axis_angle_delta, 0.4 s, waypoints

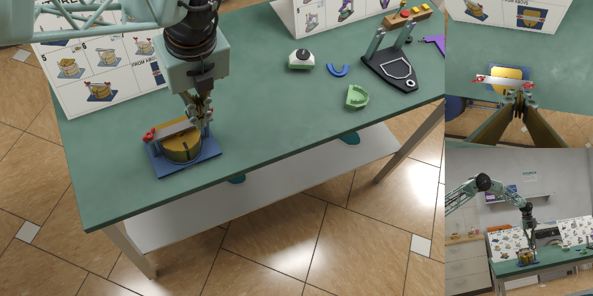R 904 510 140, 1 0 -100, 100 0 1, 0. Camera 756 63 832, 21 45 -87, 91 -41 1

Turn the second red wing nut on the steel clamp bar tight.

position: 1.2 4.9 -0.1; rotation: -0.43 0.90 0.00 0.9; gripper: 0.1
